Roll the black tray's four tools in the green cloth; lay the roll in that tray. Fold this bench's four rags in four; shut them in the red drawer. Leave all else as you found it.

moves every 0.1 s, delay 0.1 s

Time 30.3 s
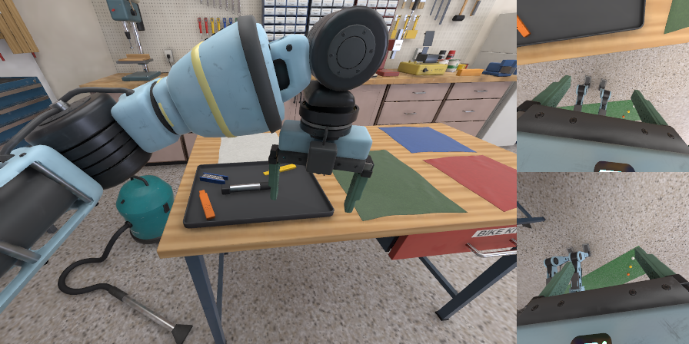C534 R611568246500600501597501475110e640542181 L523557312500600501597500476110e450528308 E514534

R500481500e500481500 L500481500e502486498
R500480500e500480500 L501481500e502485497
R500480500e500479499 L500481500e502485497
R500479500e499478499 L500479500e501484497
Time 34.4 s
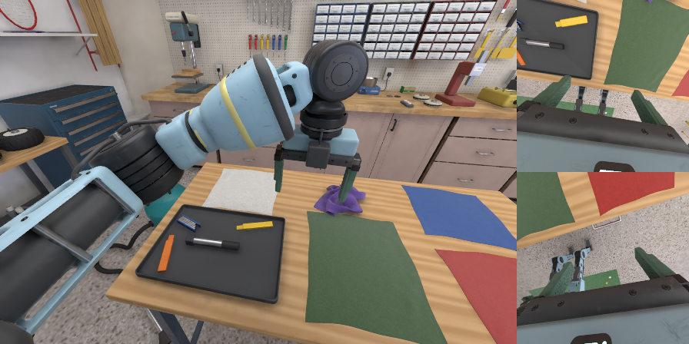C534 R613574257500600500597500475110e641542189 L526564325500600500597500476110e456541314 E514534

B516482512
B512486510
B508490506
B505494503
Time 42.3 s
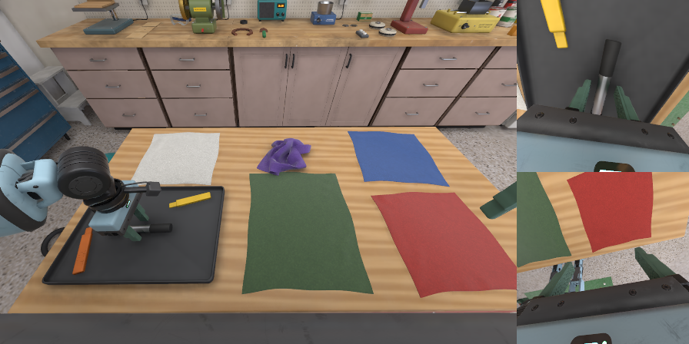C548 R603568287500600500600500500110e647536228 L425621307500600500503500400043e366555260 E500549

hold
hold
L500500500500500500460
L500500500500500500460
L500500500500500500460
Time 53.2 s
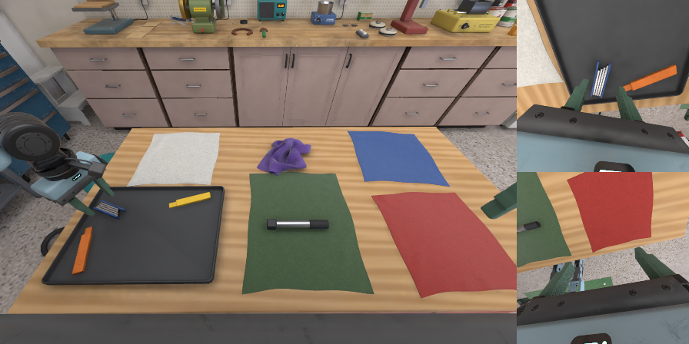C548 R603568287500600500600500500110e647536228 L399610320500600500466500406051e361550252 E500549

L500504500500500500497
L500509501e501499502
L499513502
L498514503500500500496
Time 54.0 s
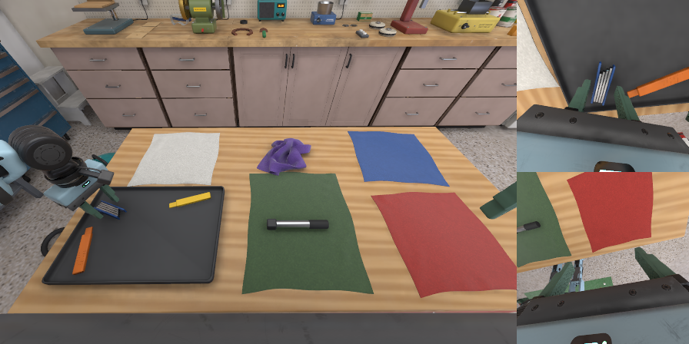C548 R603568287500600500600500500110e647536228 L398620321500600500466500406044e362552254 E500549

hold
L500502500
hold
L500500500
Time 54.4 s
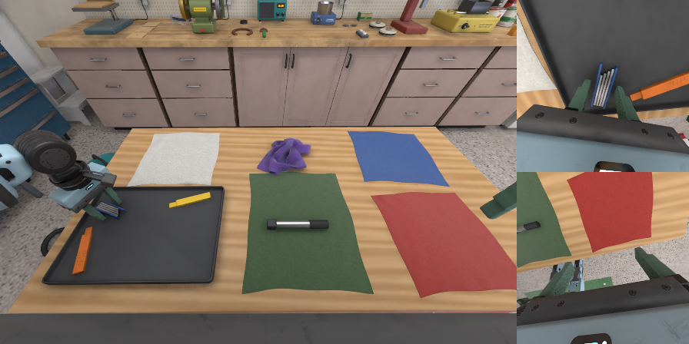C548 R603568287500600500600500500110e647537228 L398621322500600500466500406044e362553254 E500549

L500499500500500500460
L500500500500500500460
L500500500500500500461
hold
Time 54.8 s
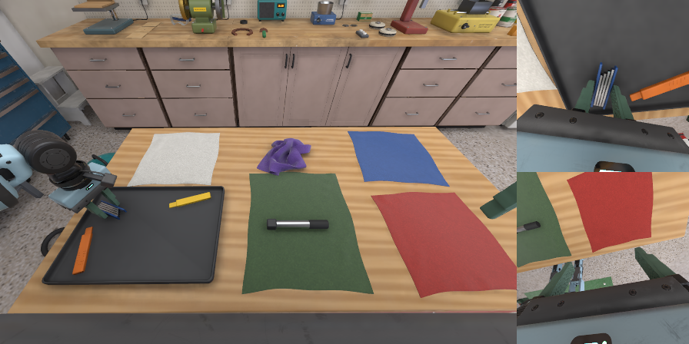C548 R603568287500600500600500500110e647537228 L398621322500600500466500406027e362553254 E500549

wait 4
L500494500
L501487500
L502481500
L503478499
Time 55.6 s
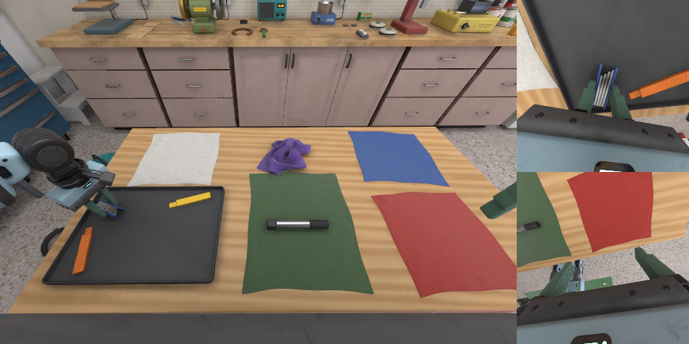C548 R603568287500600500600500500110e647536228 L398618322500600500466500406027e362552254 E500549

L504478499
L505481499
L507486499
L510491498
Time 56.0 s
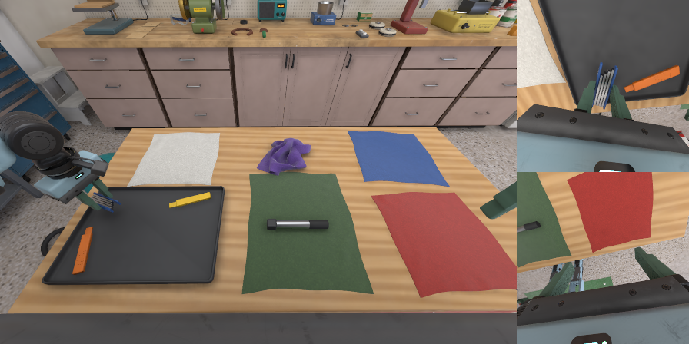C548 R603568287500600500600500500110e647536228 L400609321500600500466500406027e362550254 E500549

L516494496500499500500
L523495495500497500500
L531496493500496500500e505498511
L537496492500496500500e507499514
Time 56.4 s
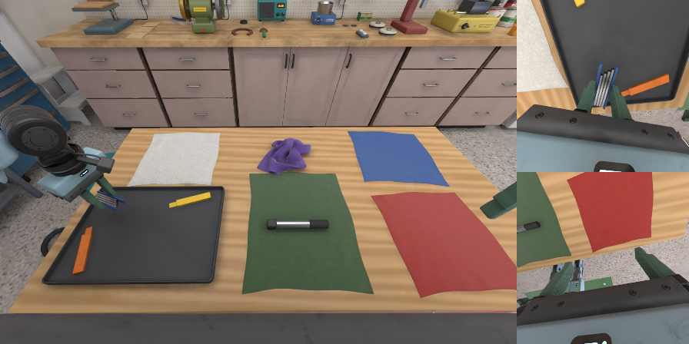C548 R603568287500600500600500500110e647536228 L408606319500600500469500405027e363549257 E500549

L543497490500495500500e510500519
L546497489499494499500
L550497489499494499500
L552497489500494500500
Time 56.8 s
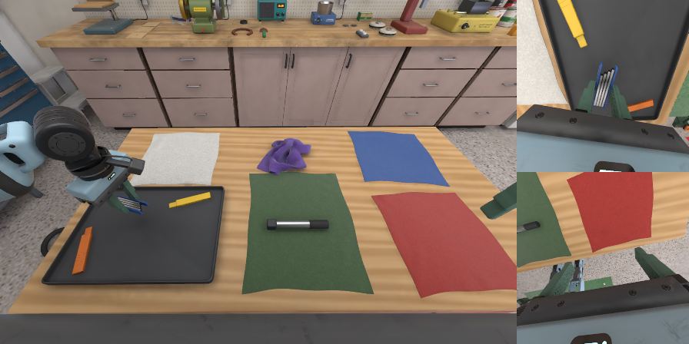C548 R603568287500600500600500500110e647536228 L427605315500600500476500403027e369550267 E500549

L552498489500494500500
L552498489500494499500
L551499490500494499500e530502531
L548500491500495500500e533501530
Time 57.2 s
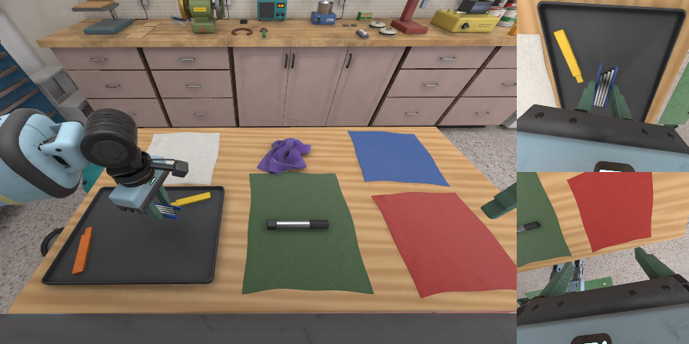C548 R603568287500600500600500500110e647536228 L449604310500600500485500401027e381552280 E500549

L547499491500496500500e534502528
L546501492499496500500e536504526
L548502492499497500500e540505526
L550503492500497499500e544505524
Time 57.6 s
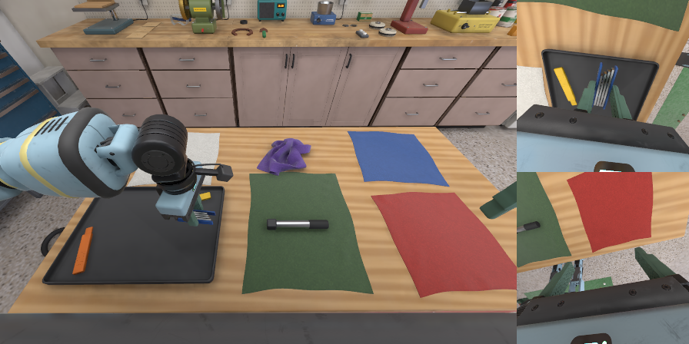C548 R603568287500600500600500500110e647537228 L470605307500600500491500400027e397554292 E500549

L552504492501497499500
L552504493500497499500
L548506493500497500500
L545507494500497500500
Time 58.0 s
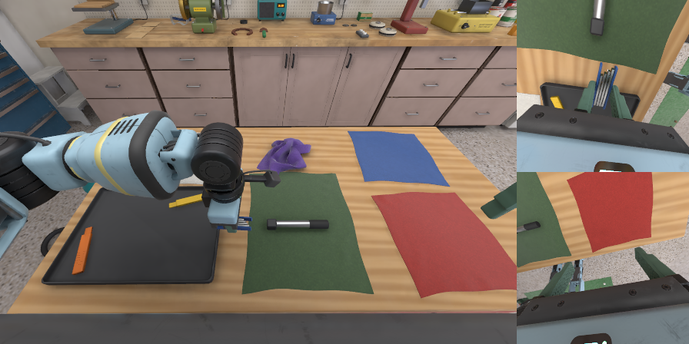C548 R603568287500600500600500500110e647536228 L494607303500600500496500400027e417556300 E500549

L538507495
L531507496500499499500
L522508497500499499500
L514509498
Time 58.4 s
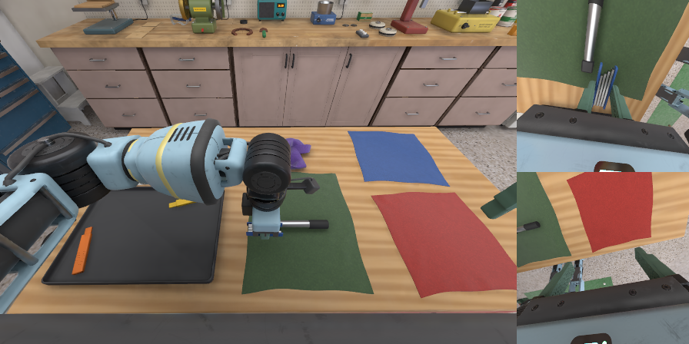C548 R603568287500600500600500500110e647536228 L508610301500600500499500400027e431559302 E500549

L509510500
L507512500
L506514500e506503499
L505514500
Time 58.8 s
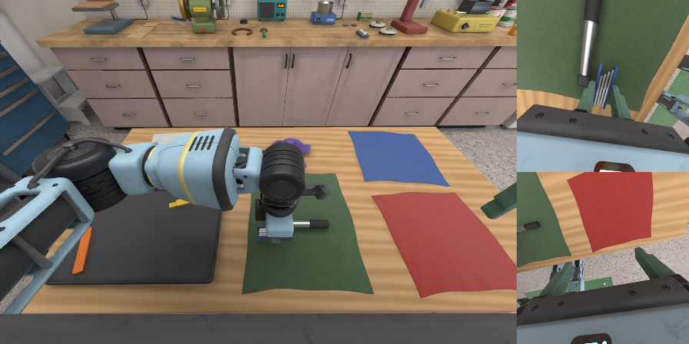C548 R603568287500600500600500500110e647536228 L511615301500600500499500400027e434561301 E500549

L503511500
L502509499
hold
L500501500
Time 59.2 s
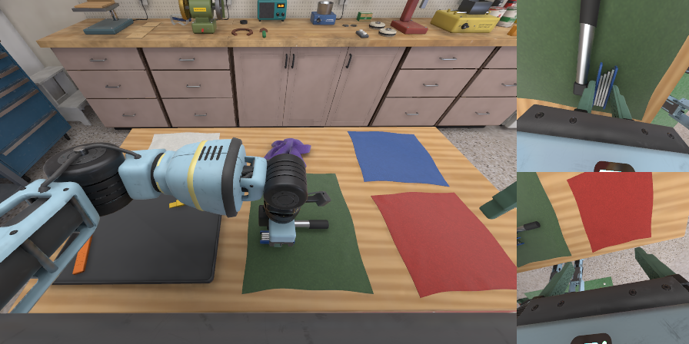C548 R603568287500600500600500500110e647537228 L513620301500600500499500400027e435563301 E500549

hold
hold
L500501500
L500502500
L501503499
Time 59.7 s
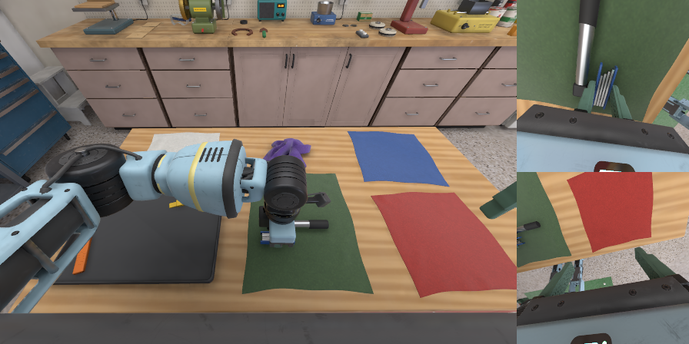C548 R603568287500600500600500500110e647537228 L513620301500600500499500400027e435564301 E500549

L501504499
L500504500
L500503500
hold
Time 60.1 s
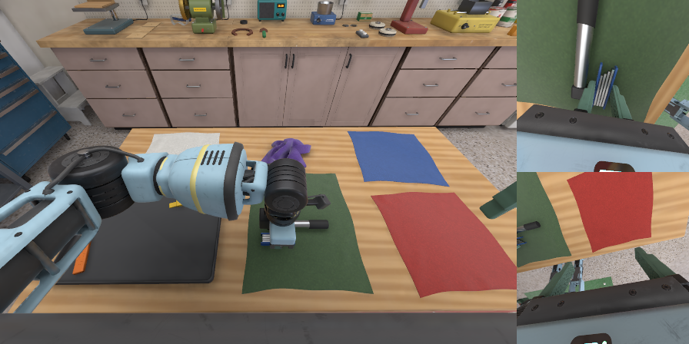C548 R603568287500600500600500500110e647537228 L513622301500600500499500400027e436564301 E500549

hold
hold
L500500500500500500510
L500500500500500500507
hold
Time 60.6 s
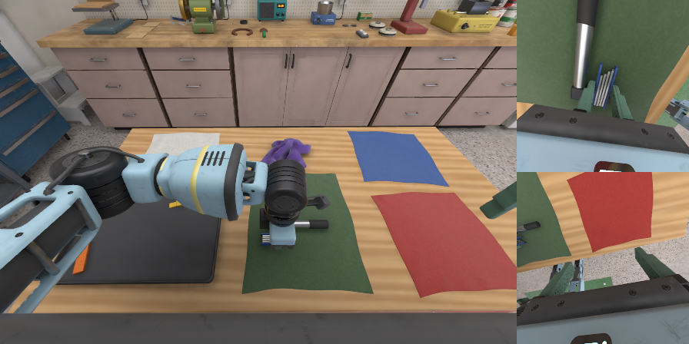C548 R603568287500600500600500500110e647537228 L513622301500600500499500400037e436564301 E500549

hold
hold
hold
L499495500
L499490500
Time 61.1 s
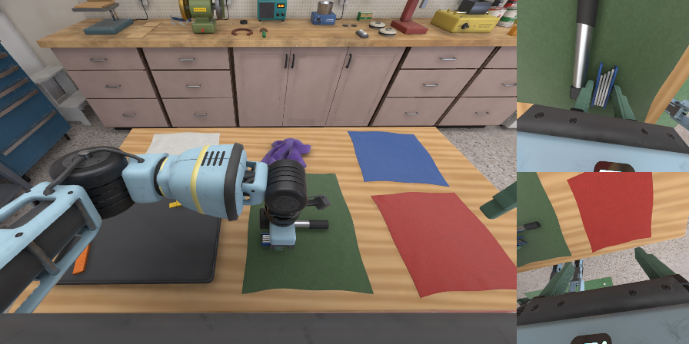C548 R603568287500600500600500500110e647537228 L513622301500600500499500400034e436564301 E500549

L499485500
L499483500
L499483500
L497486500
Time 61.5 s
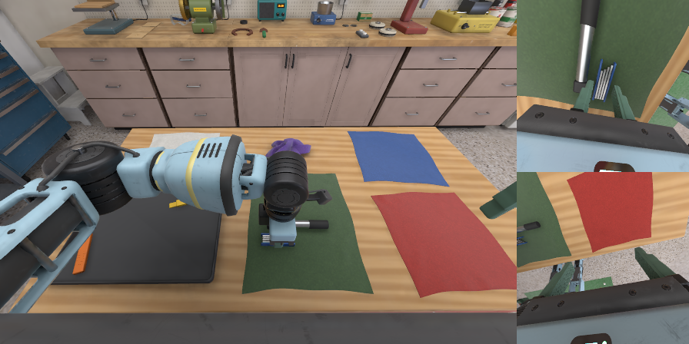C548 R603568287500600500600500500110e647537228 L512614301500600500499500400034e435561302 E500549

L492488500500502500500
L486489499500504500503
L475490498500507500500
L466491497500510500504
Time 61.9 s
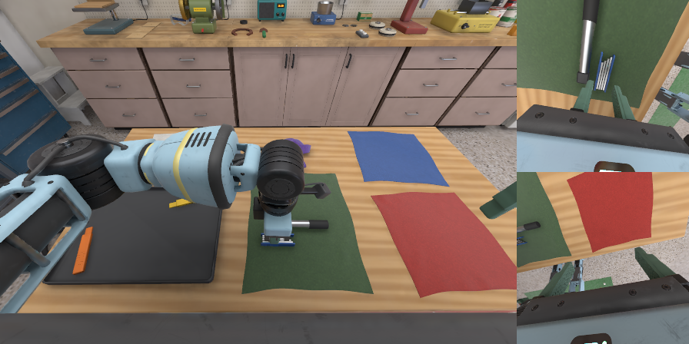C548 R603568287500600500600500500110e647537228 L508610300501600500494500400037e429558302 E500549

L457492496500512500500
L450492496500514501500e452490490
L447493496500516501500
L445494496500517500503
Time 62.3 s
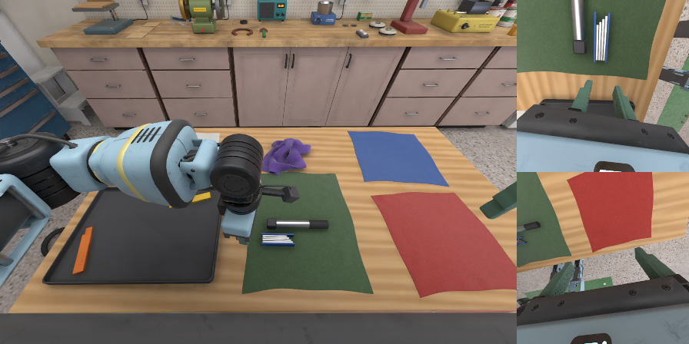C548 R603568287500600500600500500110e647537228 L489606299500600500476500403038e409555297 E500549

L445495495500516500500
L447496495500516500500
L451498496500515501500
L454499497500514501500
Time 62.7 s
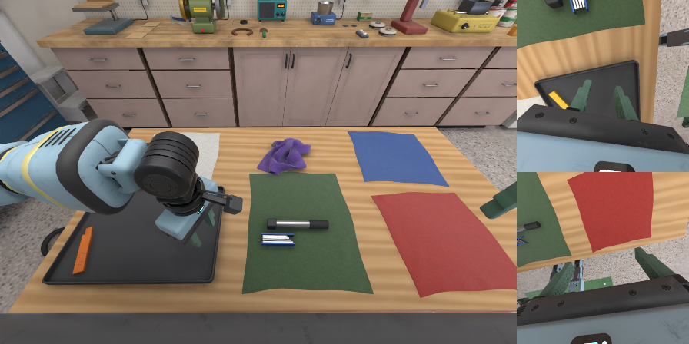C548 R603568287500600501600500500110e647537228 L465604297501600500453501412041e387553285 E500549

L455500497500515501500
L454500496500516500500e463493461
L452501496500516500500e464491457
L452501497500516500500
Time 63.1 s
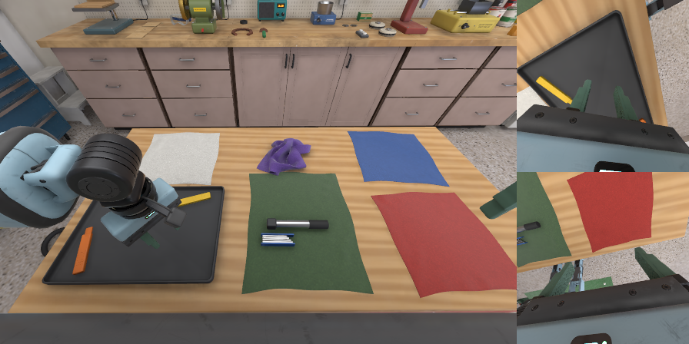C548 R603568287500600500600500500110e647537228 L445604295501600500434501425041e370550268 E500549

L451501497500517501500
L452500497500517501500
L454501497500516500500
L457501497500515500500
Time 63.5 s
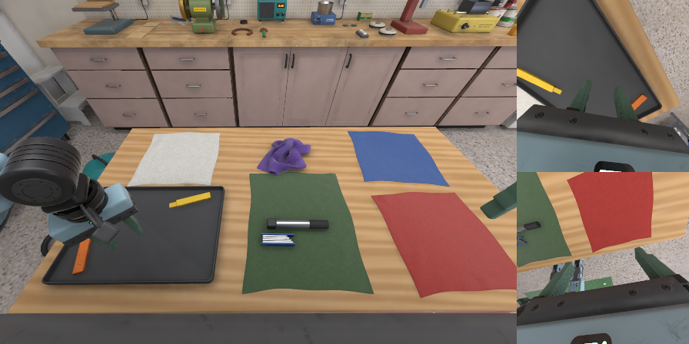C548 R603568287500600501600500500110e647537228 L422605294501600500417501445041e360548248 E500549

L460501498500514500500
L464501498500512501500
L469502498500510501500
L474502499500508500500
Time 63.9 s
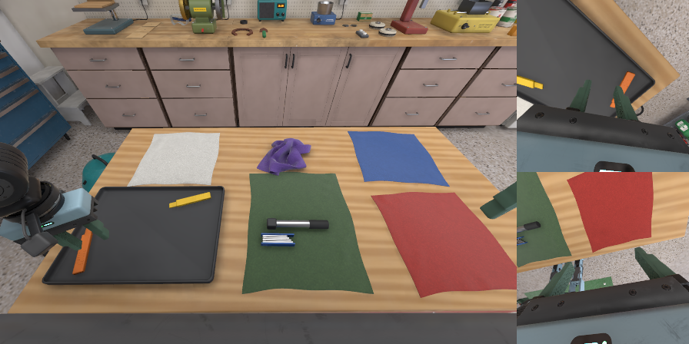C548 R603568287500600500600500500110e647537228 L408605293500600500409500459041e356546235 E500549

L480503499500506500500
L484506499501505500500
L486510499500504500500
L488512499500503500500
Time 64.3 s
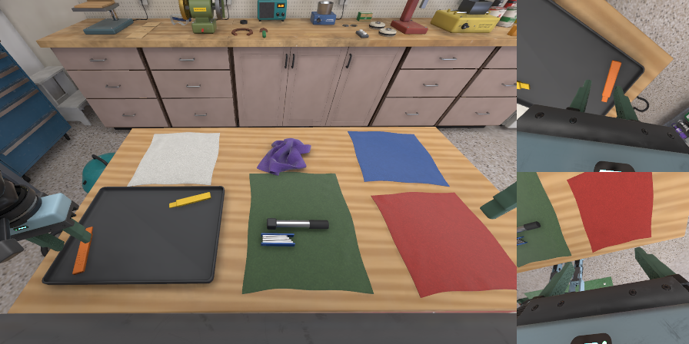C548 R603568287500600500600500500110e647537228 L400607292501600500405501468041e355545229 E500549

L491511500
L494509500500501501500
L497505499
hold
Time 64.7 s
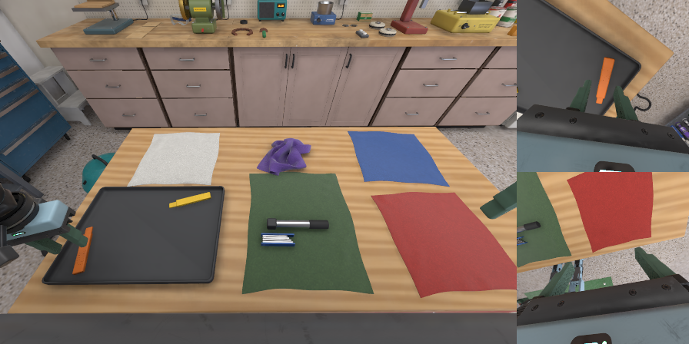C548 R603568287500600500600500500110e647536228 L396612292500600500404500470041e355545228 E500549

L500500500
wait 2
L500503501
L500507501
L500510501
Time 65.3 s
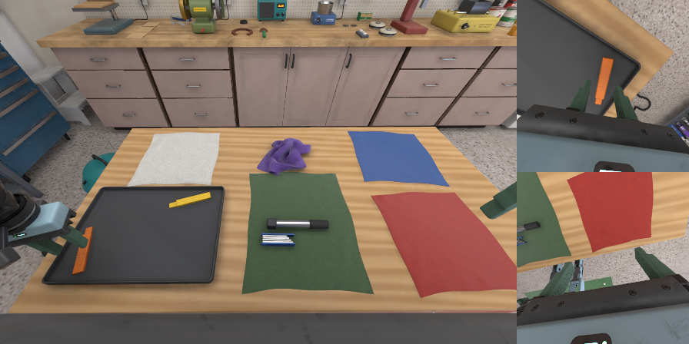C548 R603568287500600500600500500110e647536228 L396613292500600500404500470041e355545228 E500549

L499512501500499499497
L499513501
L499512502500499500500
L499510502
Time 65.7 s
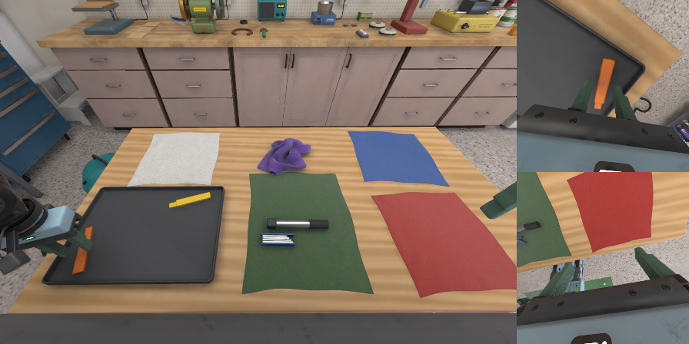C548 R603568287500600500600500500110e647536228 L396618293501600500405501469038e355546229 E500549

L500508501500499500500
L500504500
hold
hold
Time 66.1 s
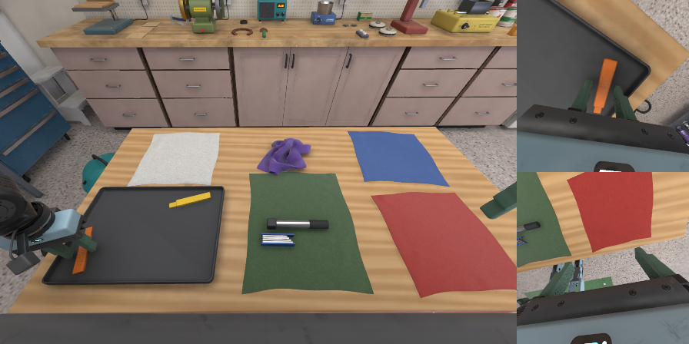C548 R603568287500600500600500500110e647536228 L395620293501600500405500468038e355547230 E500549

L500501500
L500503500
L500504500
L500504500
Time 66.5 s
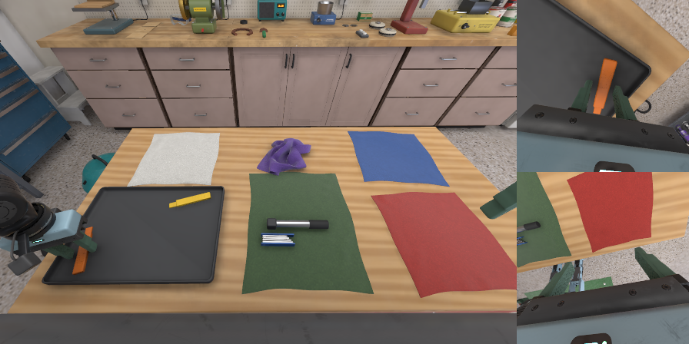C548 R603568287500600500600500500110e647536228 L395621293500600500405500468038e355547230 E500549

L500504500
L500504500
L500504500
L500504500
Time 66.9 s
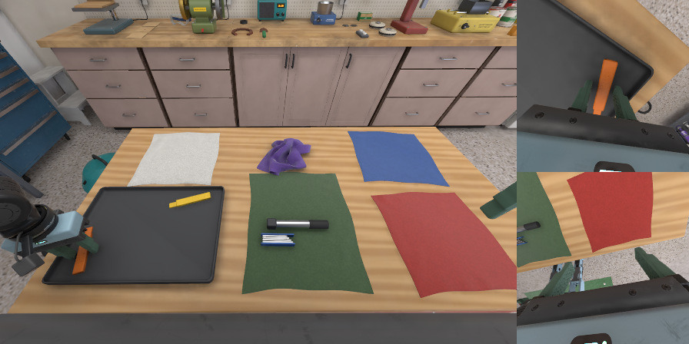C548 R603568287500600501600500500110e647537228 L395623293500600500405500468038e355547231 E500549

L500500500
hold
hold
hold
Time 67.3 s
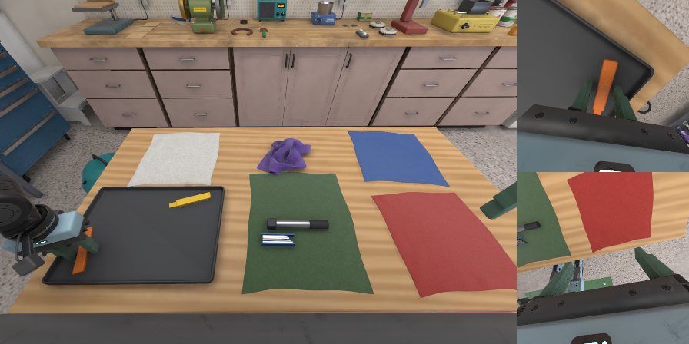C548 R603568287500600500600500500110e647537228 L395623293500600500405500468038e355547231 E500549

hold
hold
L500500500500500500462
hold
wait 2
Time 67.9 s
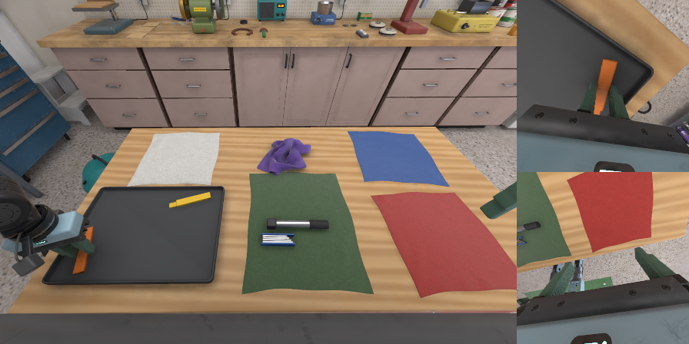C548 R603568287500600500600500500110e647536228 L395623293500600500405500468021e355547231 E500549

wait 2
L500494500
L501487500
L502481500
L503478500
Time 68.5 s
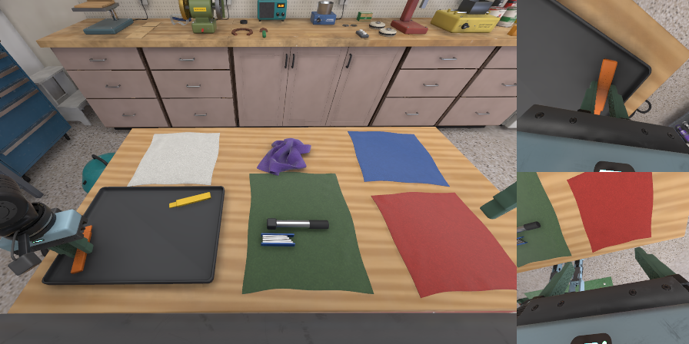C548 R603568287500600500600500500110e647536228 L396619293501600500405500468021e355546230 E500549

L504478501
L504480501
L506486500
L508491501500499500500
